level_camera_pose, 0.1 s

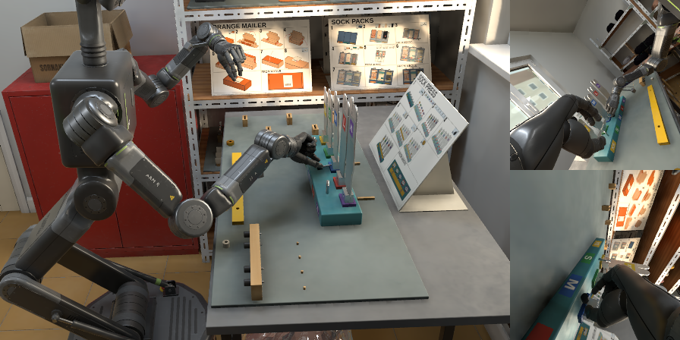R 161 731 1359, 82 57 8, -9 -1 100, 12, tips 15 28 124, 15 66 126, 6 43 74, -10 40 66, -21 39 59. L -88 556 1677, 37 80 -47, -34 59 73, 27, tips 15 -26 125, 24 -68 125, 6 -68 126, -10 -40 66, -21 -39 60. Base. Camera 807, -2 48 87, 100 4 0
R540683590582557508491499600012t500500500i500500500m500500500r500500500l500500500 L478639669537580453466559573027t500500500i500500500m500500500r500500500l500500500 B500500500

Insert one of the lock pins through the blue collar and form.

R540686590582557508491499600001t500509500i500495500m500500499 Lt500501500i500499500l501501499
